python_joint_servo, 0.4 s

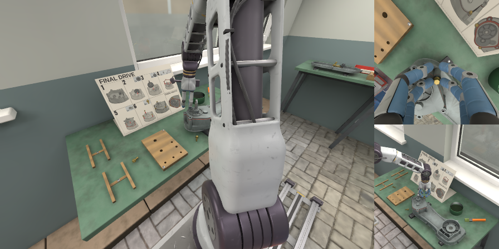R joints 30 23 102 5 56 7, 771 -245 126, 1 8 -100, 77 -64 -5, 10, tips 18 -13 146, 18 12 147, -18 14 146, -18 -14 146. Torso joints 328. Base. Head -39 40. Camera 303 136 490, 59 -48 -64, -63 -77 0
arm.servo_j([0.522, 0.403, 1.789, 0.091, 0.984, 0.122])
arm.gripper.move(0.010)
arm.move_thumb(0.018, -0.013, 0.146)
arm.move_index(0.018, 0.012, 0.147)
arm.move_middle(-0.018, 0.014, 0.146)
arm.move_ring(-0.018, -0.014, 0.146)
torso.move(0.328)
base.move(0.000, 0.000, 0.000)
head.move(-0.685, 0.699)

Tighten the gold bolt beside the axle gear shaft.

arm.servo_j([0.521, 0.395, 1.802, 0.065, 0.928, 0.679])
arm.gripper.move(0.000)
arm.move_thumb(0.018, -0.001, 0.140)
arm.move_index(0.018, -0.007, 0.137)
arm.move_middle(-0.018, -0.004, 0.138)
arm.move_ring(-0.018, 0.004, 0.138)
